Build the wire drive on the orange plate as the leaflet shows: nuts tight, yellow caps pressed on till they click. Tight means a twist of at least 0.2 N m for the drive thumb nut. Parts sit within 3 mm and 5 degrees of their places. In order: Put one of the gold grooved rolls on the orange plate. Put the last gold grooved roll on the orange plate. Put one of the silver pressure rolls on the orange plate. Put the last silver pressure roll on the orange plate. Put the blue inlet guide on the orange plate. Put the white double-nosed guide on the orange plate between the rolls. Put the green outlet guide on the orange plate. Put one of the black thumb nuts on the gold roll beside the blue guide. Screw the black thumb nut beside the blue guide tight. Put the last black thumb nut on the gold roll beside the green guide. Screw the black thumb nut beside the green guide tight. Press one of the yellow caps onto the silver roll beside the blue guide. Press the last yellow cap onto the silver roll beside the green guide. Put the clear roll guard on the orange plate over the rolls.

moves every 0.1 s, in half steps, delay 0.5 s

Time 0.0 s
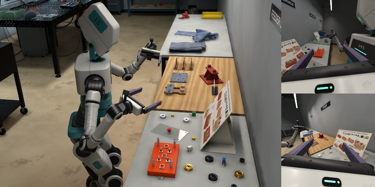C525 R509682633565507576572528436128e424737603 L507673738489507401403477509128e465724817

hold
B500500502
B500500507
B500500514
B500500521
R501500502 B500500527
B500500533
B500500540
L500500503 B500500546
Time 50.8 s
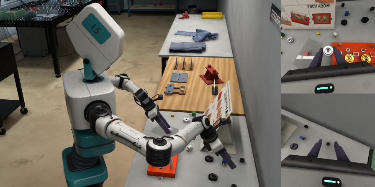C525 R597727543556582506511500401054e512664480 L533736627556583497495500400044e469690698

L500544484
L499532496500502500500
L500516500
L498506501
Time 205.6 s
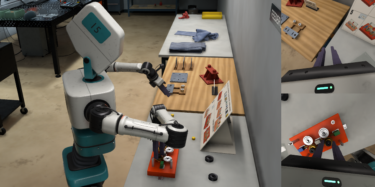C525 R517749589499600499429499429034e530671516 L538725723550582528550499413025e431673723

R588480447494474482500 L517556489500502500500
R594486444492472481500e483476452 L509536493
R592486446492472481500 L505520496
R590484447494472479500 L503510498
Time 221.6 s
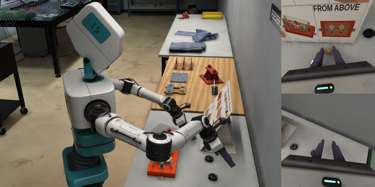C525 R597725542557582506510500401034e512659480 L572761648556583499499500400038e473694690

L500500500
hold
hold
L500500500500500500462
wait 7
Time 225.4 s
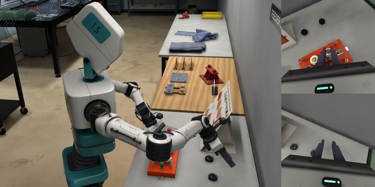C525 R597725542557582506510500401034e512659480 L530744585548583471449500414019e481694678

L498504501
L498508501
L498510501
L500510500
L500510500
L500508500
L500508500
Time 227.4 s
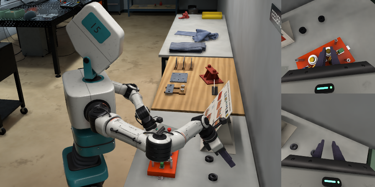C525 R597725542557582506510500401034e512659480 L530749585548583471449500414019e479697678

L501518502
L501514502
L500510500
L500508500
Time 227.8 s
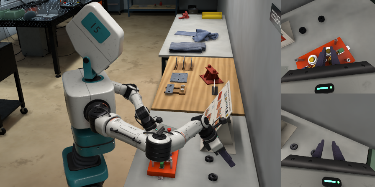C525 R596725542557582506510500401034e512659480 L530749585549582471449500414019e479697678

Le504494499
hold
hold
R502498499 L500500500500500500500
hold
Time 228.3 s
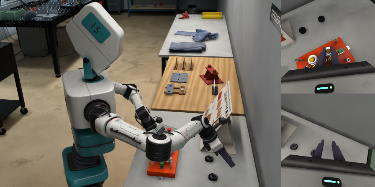C525 R597725542557582506510500401034e512659480 L530749585549583471449500414019e479697678

hold
hold
L502500499500500500523
hold
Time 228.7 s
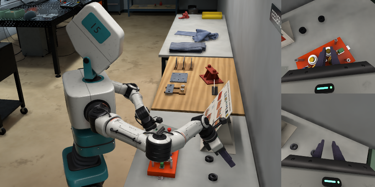C525 R597725542557582506510500401034e512659480 L530749585549583471449500414019e480696678

hold
hold
hold
hold
hold
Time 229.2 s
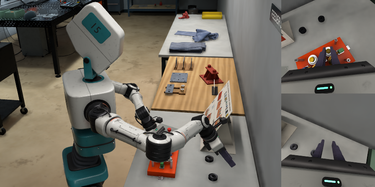C525 R597725542557582506510500401034e512659480 L530749585548582471449500414027e480696678

hold
L498496501501500502500
L498494501
L500496500
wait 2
L498486504
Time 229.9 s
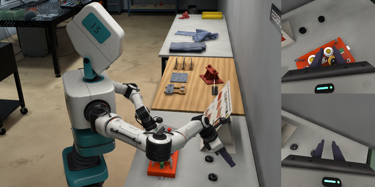C525 R597725542557582506510500401034e512659480 L530748585548583472449500414042e480696678

L495474514499496498500
L496470541499486498500
L502472570500478500500
L508484591500470500500
L509498599500466500500
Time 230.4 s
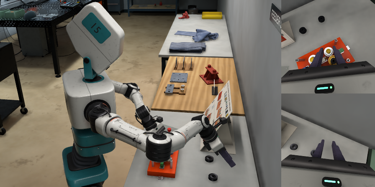C525 R597725542557582506510500401034e512659480 L530748585548583472449500414042e480695678

L509504602501464502500
L510504604501464502500e467494546
L510504604500464500500e466490544
L509504602500464500500
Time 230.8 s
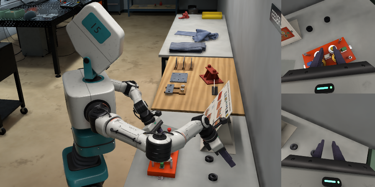C525 R597725542557582506510500401034e512659480 L529741597552582477460500408042e476693686

L507504603501464502500
L507504603503464500500
L507504603503464500500
L507504603500466500500
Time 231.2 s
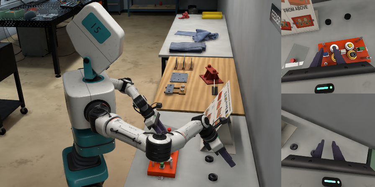C525 R597725542557582506510500401034e512659480 L531742620556583492486500401042e468692697

L507504596500466500500
L505504588500468500500
L505514568501476502500e483492514
L502524544503486500500
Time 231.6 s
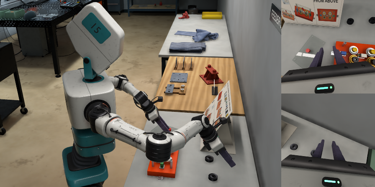C525 R597725542557582506510500401034e512659480 L533743643555583508514500401042e460692705

L500524523502492499500
L499518506
L501508502
hold
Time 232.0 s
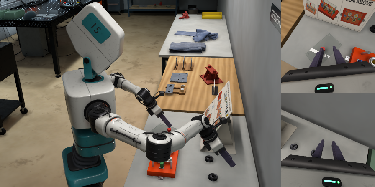C525 R597725542557582506510500401034e512659480 L534744664552583521538499408042e454690710

hold
hold
hold
hold
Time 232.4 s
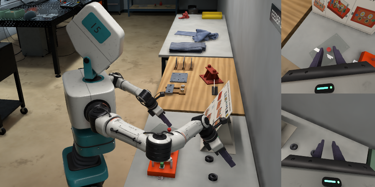C525 R597725542557582506510500401034e512659480 L535748668551583524543500410042e452691710

hold
L500504500
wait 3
L508518501
L515536503500502500500
L514542505
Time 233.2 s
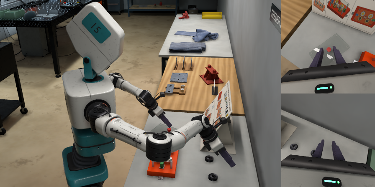C525 R597725542557582506510500401034e512659480 L535749668551583524543500410042e452691710

L511538504
L507526502
L504514502
hold
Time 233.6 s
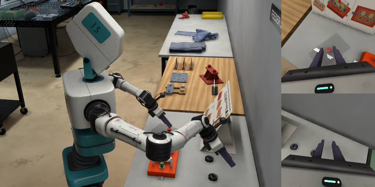C525 R597725542557582506510500401034e512659480 L536752668550583524543500410042e452693709

hold
hold
hold
hold
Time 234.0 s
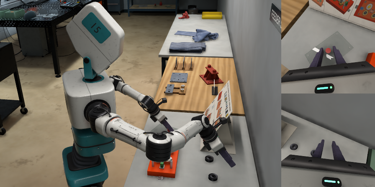C525 R597725542557582506510500401034e512659480 L538759669551583524542500409042e452695708

L500500500500500500460
L500500500500500500460
L500500500500500500460
hold
L500500500500500500462
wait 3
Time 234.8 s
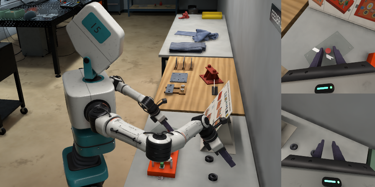C525 R597725542557582506510500401034e512659480 L538759669551583524542500409038e452695708

L500478500
L500454497
L500432490500504500500
L497422477500510500500
L495422455500520500500e518466506
L491432436500528500500
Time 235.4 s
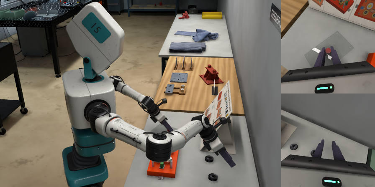C525 R597725542557582506510500401034e512659480 L538759669551583523542500409023e452695708

L490446426500534500500
L491456423500534500500
L488464423500534500500
L488470423500534500500
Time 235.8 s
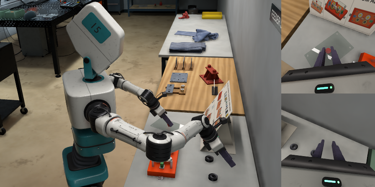C525 R597725542557582506510500401034e512659480 L537741663553583519534500406023e455688709

L488476423500536500500
L488482423498536501500
L487488421497534500500e523492484
L488492423499534498500
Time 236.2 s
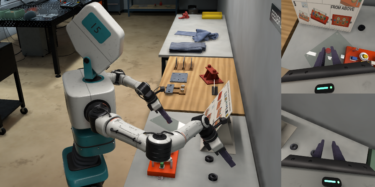C525 R597725542557582506510500401034e512659480 L535732649555583507512500401023e460685708

L486498424500534500500
L486502424500534500500
L485508423500534500500
L484512424499534498500
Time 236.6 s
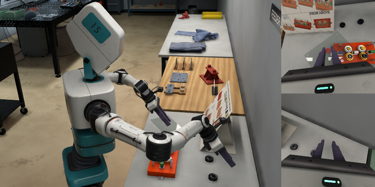C525 R597725542557582506510500401034e512659480 L532727632555583491485500401023e465684704

L484516431497532500500
L487516439498528501500
L490518452500522500500
L491520466500516500500
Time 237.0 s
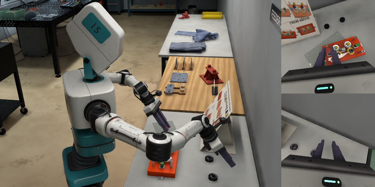C525 R597725542557582506510500401034e512659480 L529727614551583477459500409023e471684698

L495518484
L499512496500502500500
hold
hold
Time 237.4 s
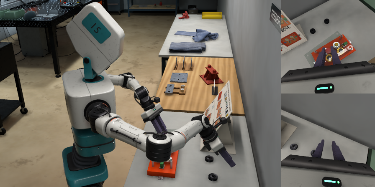C525 R597725542557582506510500401034e512659480 L527731599544583466439500421023e475687693

hold
hold
L500500500
hold
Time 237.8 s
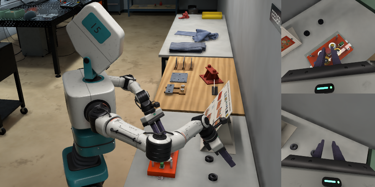C525 R597725542557582506510500401034e512659480 L526734596542583464435500424023e475688692

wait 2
L499500498
L499504498499502498500
L497508500
L498508501
L500506500
L501508502
L500508500
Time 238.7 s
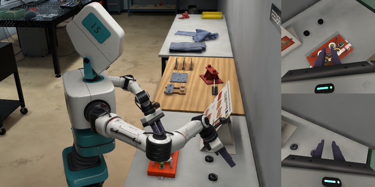C525 R597725542557582506510500401034e512659480 L526735596542583463434500425023e475689692

L500508500
L500508500
L500508500
L500508500
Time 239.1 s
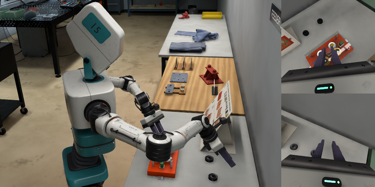C525 R597725542557582506510500401034e512659480 L525737596542583463434500425023e474690692

L500510500
hold
L498504501
hold
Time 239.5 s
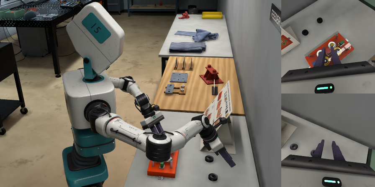C525 R597725542557582506510500401034e512659480 L525739596542583463434500425023e474691692

hold
R500496500 L500500500
hold
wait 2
L500500500500500500514
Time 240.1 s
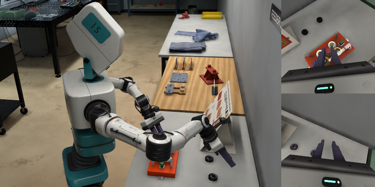C525 R597725542557582506510500401034e512659480 L526740596543583463434500425023e473691692

L500500500500500500510
hold
hold
hold
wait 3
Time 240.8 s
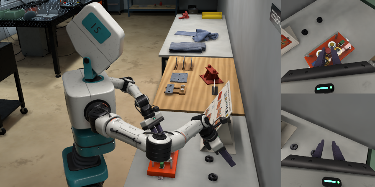C525 R597725542557582506510500401034e512659480 L526740596543583463434500425023e473691692

hold
hold
L500494500
hold
L500496500
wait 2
L498488504
L495472507
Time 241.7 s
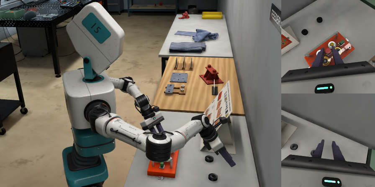C525 R597725542557582506510500401034e512659480 L525739596543583463434500425033e473691692

L490452516
L484438525
L478430537
L476430547
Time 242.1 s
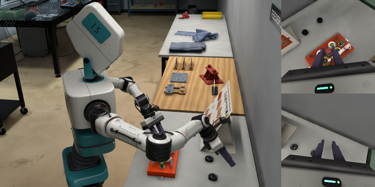C525 R597725542557582506510500401034e512659480 L525738596543583463434500425033e473691692

L474432548
L473436547
L478446540
L483458534
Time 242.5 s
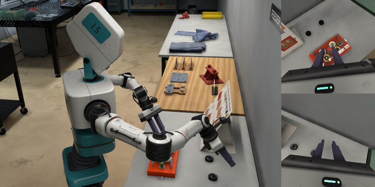C525 R597725542557582506510500401034e512659480 L521723603543582463434500424033e472684698

L489470524
L494480515
L497490505
hold
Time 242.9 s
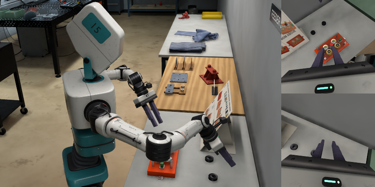C525 R597725542557582506510500401034e512659480 L516710613543582463434500425033e466676706

L500500500
hold
hold
hold
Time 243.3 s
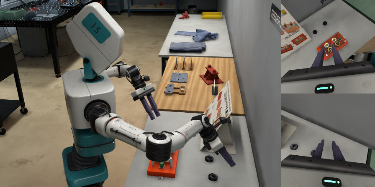C525 R597725542557582506510500401034e512659480 L514706616543582463434500425033e463673709

L502502499
L502504499
L500504500
hold
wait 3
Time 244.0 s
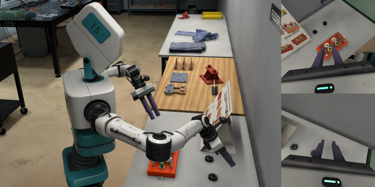C525 R597725542557582506510500401034e512659480 L514706616543583463434500425033e464673709

hold
hold
hold
hold
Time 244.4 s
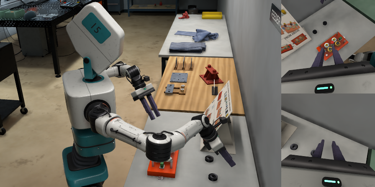C525 R597725542557582506510500401034e512659480 L514707616543583463434500425033e463673709

hold
hold
hold
hold
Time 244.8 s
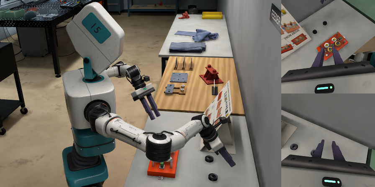C525 R597725542557582506510500401034e512659480 L514707616543583463434500425033e463673709

done
